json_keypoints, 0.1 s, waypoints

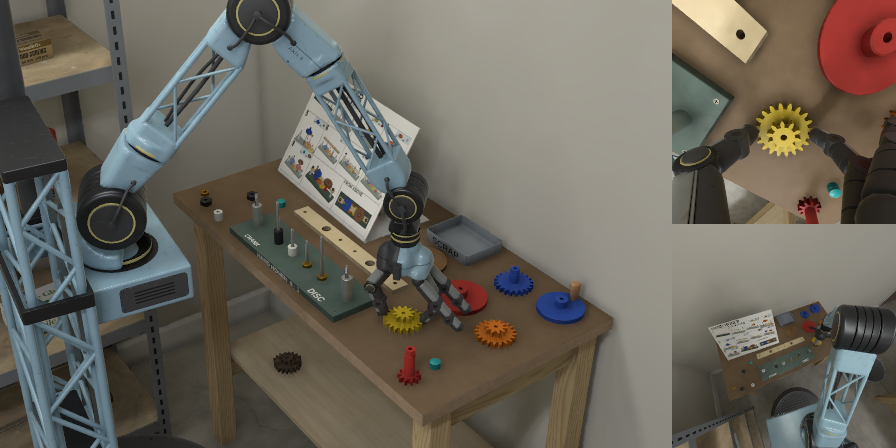R 578 -273 31, 1 -1 -100, 69 -72 2, 68, tips 0 -47 176, 30 125 157, 0 45 178, -30 122 159. Base. Camera -333 -1745 1321, 39 76 -53, 89 -46 0
{"arm": {"points": [576.3, -272.1, 150.8, 547.2, -241.2, 30.2, 608.3, -305.1, 31.5], "thumb": [0.0, -47.0, 175.8], "index": [30.3, 124.7, 157.0], "middle": [0.0, 44.7, 178.0], "ring": [-30.3, 122.3, 159.1]}, "base": [0.0, 0.0, 0.000]}

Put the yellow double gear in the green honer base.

{"arm": {"points": [576.8, -272.4, 150.8, 552.3, -247.0, 30.3, 604.0, -300.0, 31.3], "thumb": [0.0, -37.9, 175.8], "index": [30.3, 125.4, 156.1], "middle": [0.0, 35.7, 178.0], "ring": [-30.3, 124.3, 157.2]}, "base": [0.4, 0.0, -0.001]}
